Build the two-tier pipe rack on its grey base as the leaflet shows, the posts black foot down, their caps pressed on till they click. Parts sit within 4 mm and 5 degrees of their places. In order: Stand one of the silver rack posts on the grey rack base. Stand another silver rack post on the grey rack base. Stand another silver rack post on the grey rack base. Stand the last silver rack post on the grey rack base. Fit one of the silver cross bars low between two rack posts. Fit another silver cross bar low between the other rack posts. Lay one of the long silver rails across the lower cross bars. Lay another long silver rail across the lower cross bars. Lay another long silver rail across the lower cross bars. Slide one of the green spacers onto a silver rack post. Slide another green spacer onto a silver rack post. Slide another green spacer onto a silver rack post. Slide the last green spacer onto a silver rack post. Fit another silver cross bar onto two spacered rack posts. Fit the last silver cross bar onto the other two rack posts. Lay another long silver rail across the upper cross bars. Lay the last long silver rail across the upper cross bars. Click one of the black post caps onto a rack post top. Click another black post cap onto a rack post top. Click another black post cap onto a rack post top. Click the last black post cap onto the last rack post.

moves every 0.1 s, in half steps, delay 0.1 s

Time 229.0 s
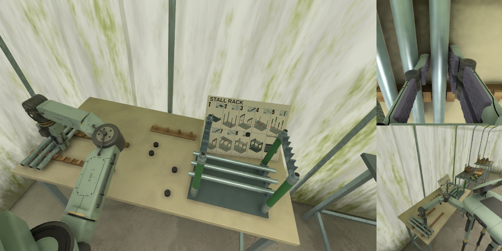C544 R361686393500600500598500479024e443628356

hold
hold
hold
hold
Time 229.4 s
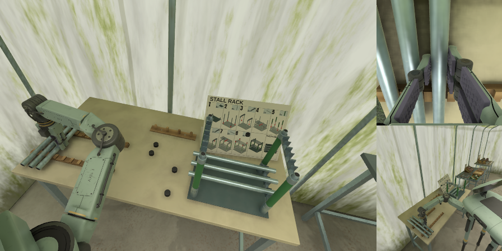C544 R361686393500600500598500479021e443628356

hold
R500486500
R500466500
R506442501498502501500
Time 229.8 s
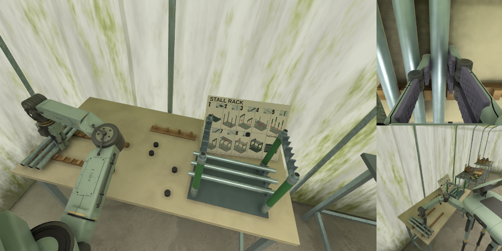C544 R361684393500600499598500479020e443628356

R514426499
R544422495492504503500
R571426493488508504500
R590434494484510505500
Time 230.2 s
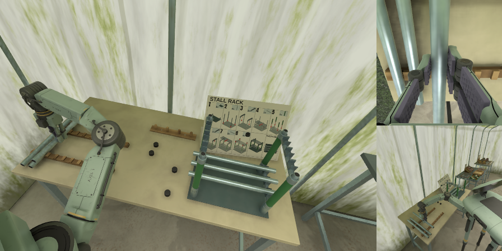C544 R367669392498600495597501476020e445622354

R594440493486510505500
R599444492489510505500
R603448492490512507500
R601452493494512509500
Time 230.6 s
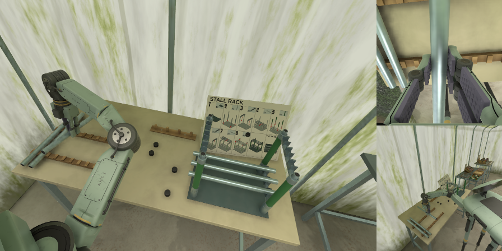C544 R387657391493599487595503469020e460618348

R601456493497512510500
R603458492499512508500
R606458492501514509500
R606460492504516509500e574502446
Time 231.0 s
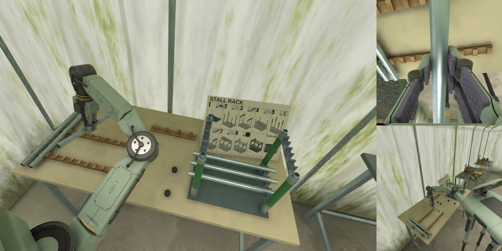C544 R409647389484598486591509460020e478617339

R601462493505516511500e570508444
R603462492508516511500e568506438
R602460490510516510500e563504434
R602460490513518511500e558506433
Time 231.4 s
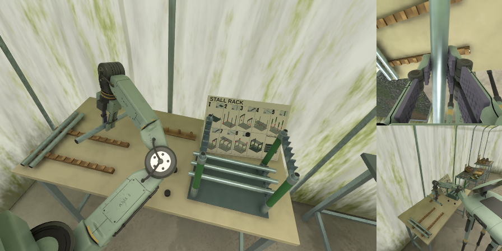C544 R432639388474596494584519450020e494618327

R603458492515520511500
R602456490517520510500
R602452490519522509500
R601452488520522510500
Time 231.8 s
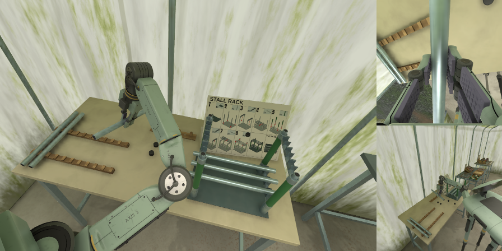C544 R454630386467594509574532441020e505619312

R599452490520524510500
R598450488521526509500
R599446487521526509500
R598444485521528509500
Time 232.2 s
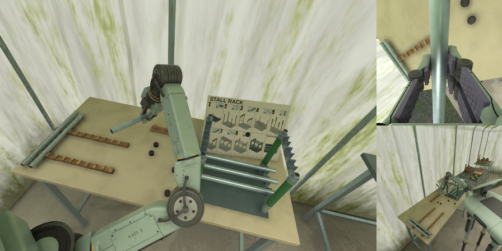C544 R475620383463588529560547435020e513620297

R598446485522530506500e517506445
R598446485521532505500
R597446484519532506500
R599448482519532506500
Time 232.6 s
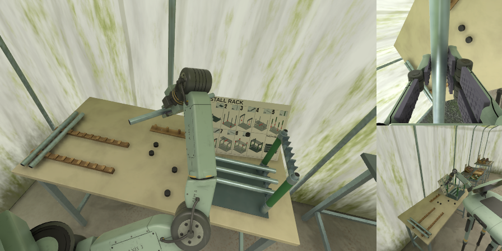C544 R496608380467580550542560431020e516621285

R600452481518534504500
R602460480514536502500
R605466481513538501500
R606476479510540500500
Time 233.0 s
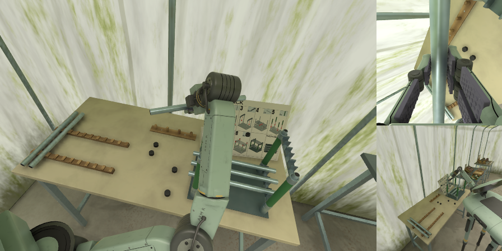C544 R518599376480573566522569431020e517619276

R608490478506540501500
R606506479501538502500
R609522480498538501500
R603536482496534501500e503508490
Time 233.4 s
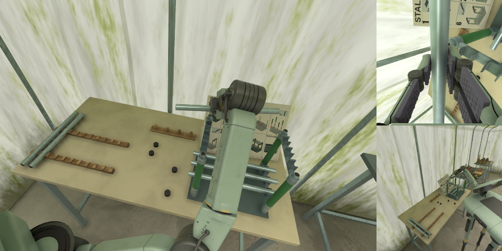C544 R541598372499570571500571430020e517617269

R593544484493530500500e504510499
R569542489493522500500
R541530492494514499500
R519516496496508498500
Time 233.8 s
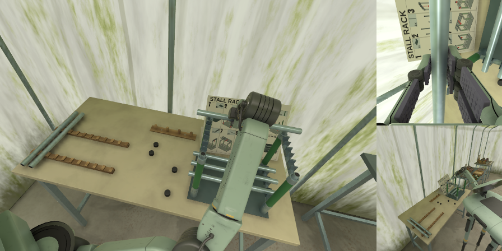C544 R559606369511574567486568428020e517619268

hold
hold
hold
hold
hold
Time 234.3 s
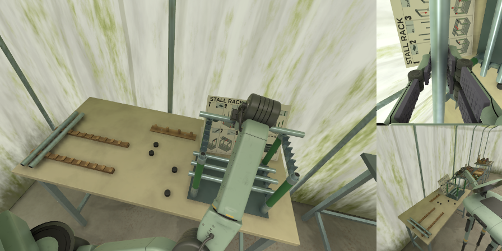C544 R560608368513574566484567427020e517619267

hold
R498498501
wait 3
R500508500
R502518499499500498500
R502524499
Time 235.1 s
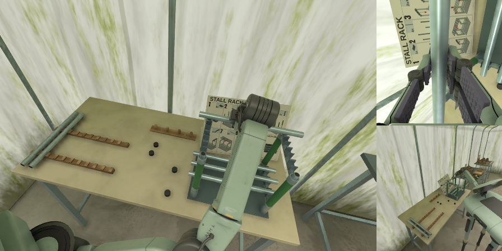C544 R560609369513574565484567427020e517620267

R502522499
R500522500
R502520499
R500520500
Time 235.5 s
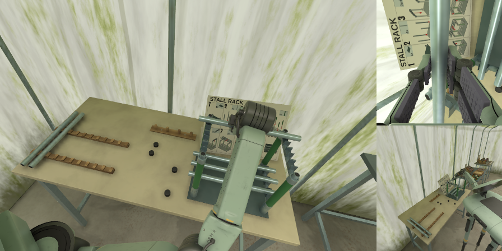C544 R560614369513575565484567427020e518623265

R500518500
R500516500
R500512500
hold
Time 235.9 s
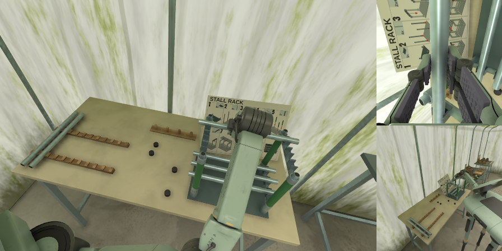C544 R560618369514574565485567427020e519626264

R501506502499500498500
hold
hold
R501506502499500498511
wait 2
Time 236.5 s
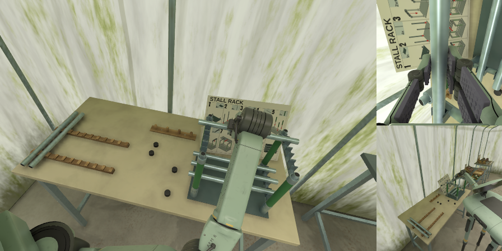C544 R560618369514574565485567427022e519626264

R499500498500500500500
hold
R500500500
R499494496
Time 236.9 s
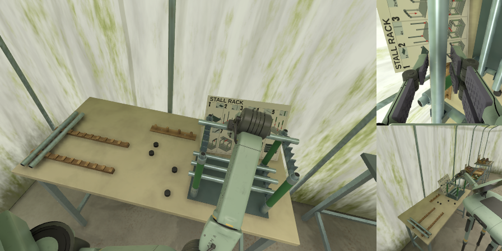C544 R560619369514574565485567427032e519626263

R497480485
R492464471
R485448459498498501500
R468438459496492501500
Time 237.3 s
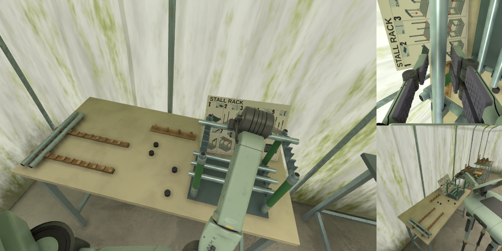C544 R559615366514574565485567427032e519624262

R442434468490484503500
R417442479486476501500
R400452489484472499500
R394470498484470499500
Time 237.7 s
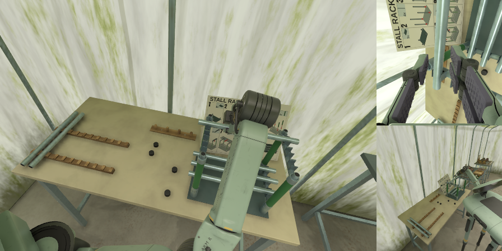C544 R548602358506579562493562422032e515615261

R389486504486468498500
R388502510486468495500e498494521
R386512514488470497500
R390520519489472495500
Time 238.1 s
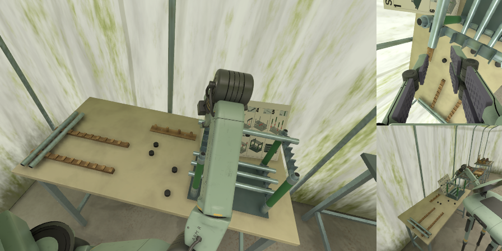C544 R525598358496584554512554416032e513611264

R395524519490472497500
R389530521492472496500
R395532522492474496500
R396534524492476496500
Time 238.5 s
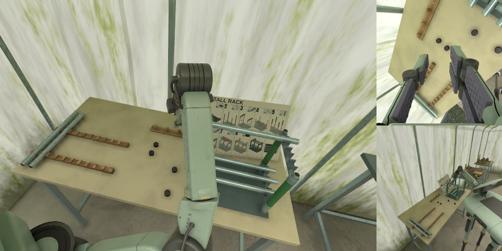C544 R502603362489588546531547417032e513611269

R396538524492476496500
R396540524495478496500e499504543
R396540524495478496500e498504548
R400538523495480496500
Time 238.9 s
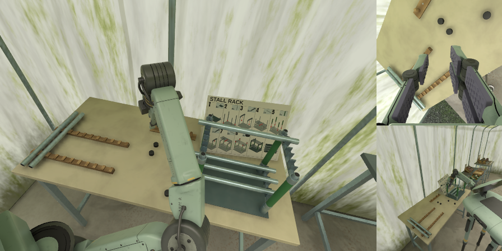C544 R480610367486591539546541421032e513610277

R399540524495480496500
R400542523495480496500
R402542525496480495500
R403542524495480494500e481508576
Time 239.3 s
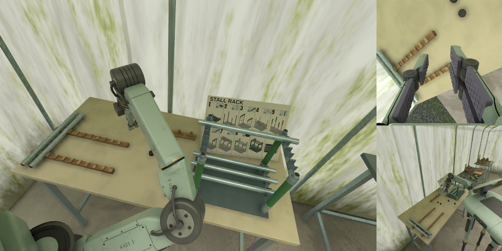C544 R458619372483593533559536428032e510609288

R402542525495482496500e477520591
R400544526495482496500e471514586
R402544525496482495500e463504579
R400542523496482495500e459518589
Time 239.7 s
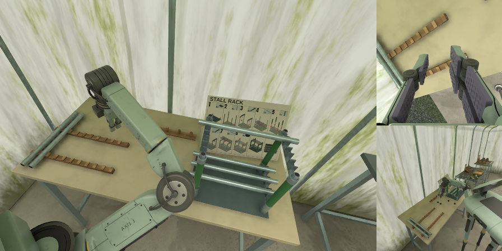C544 R437628378483595527570531435032e505610305

R400544523496482495500e452520590
R400548523495482494500e445510580
R402544522495482494500
R402544522496484495500
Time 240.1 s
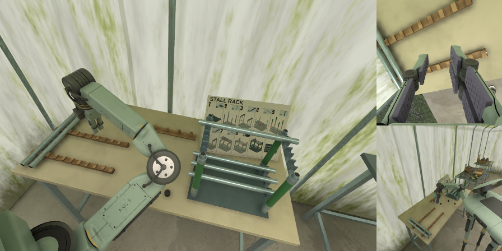C544 R416638383484596521579525444032e495613323

R405546522496484495500
R405546522495484496500
R405546522494484495500
R404546521495484494500
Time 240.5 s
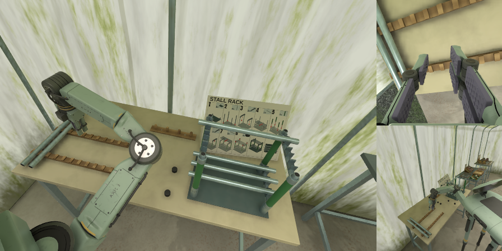C544 R394648387486598516587519454032e479613336

R401548520495482494500e408520554
R404548521495484494500e405524550
R407550518494484492500
R406552517493482490500
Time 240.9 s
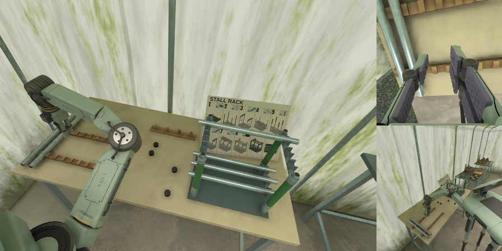C544 R374658391490599509593512464032e459616348

R407554516490482490500
R424546511491484491500
R448536506494488492500
R475520503496492495500
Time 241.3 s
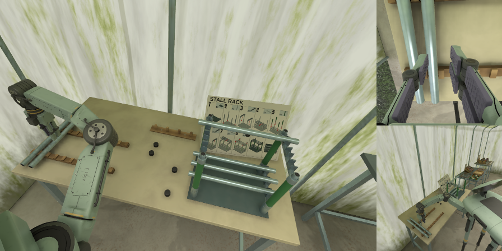C544 R354669394498600501597503476032e436622354

R490508503
R498502501
hold
hold
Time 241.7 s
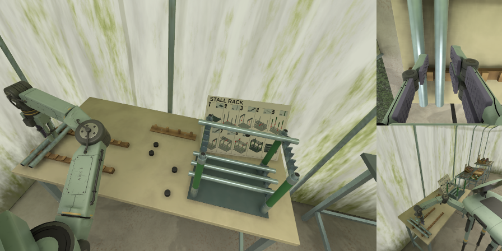C544 R351672395500600499598500480032e431623355

hold
R501512502
R504524502
R505536504502502499500
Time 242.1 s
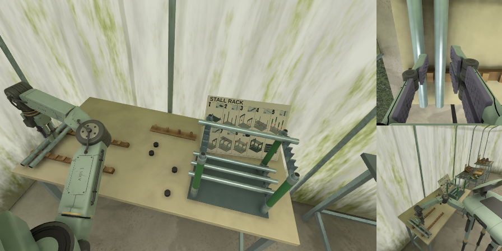C544 R351674395500600500598500480032e431624355

R504538502
R503538500
R501534502
R500530500
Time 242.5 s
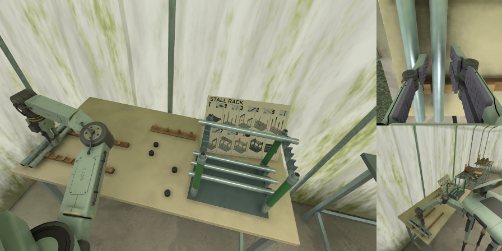C544 R352682395500600500598500479032e433627356

R499524498
R499514498
hold
hold
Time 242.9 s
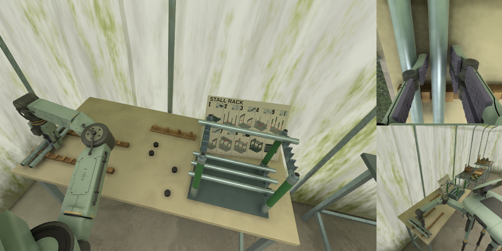C544 R352686395500600500598500479032e434629357

hold
R498498501500500500489
R497500502500500500468
hold
hold
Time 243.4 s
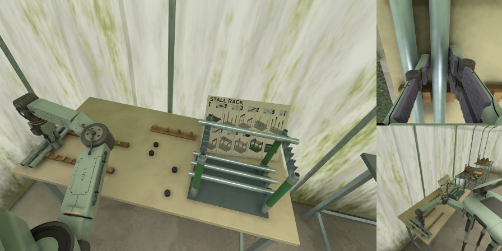C544 R351686395500600500598500479022e433629357

hold
hold
hold
hold
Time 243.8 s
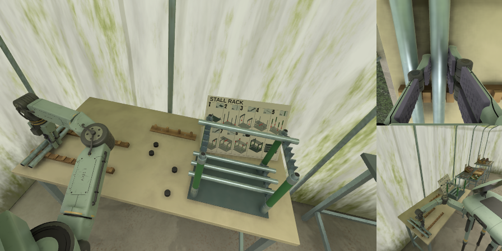C544 R351686395500600500598500479021e433629357

hold
R500484500
R500466500
R503440498
R514422495
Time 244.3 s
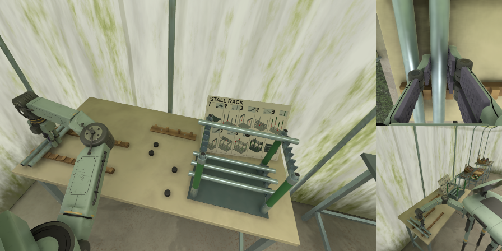C544 R352683395500600500598500479020e433628356

R540418491500504500500
R565422484500508503500
R580428481501510504500
R587432476502510503500
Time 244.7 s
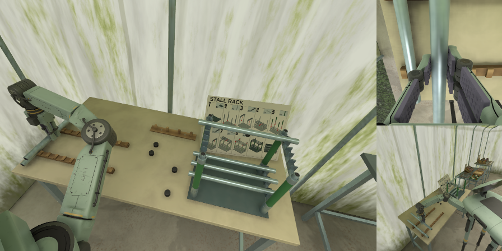C544 R359667393499600500597501476020e440620353

R588438475501510502500e586476472
R591444476501510504500e588482468
R597446474502512506500
R596450472502512506500
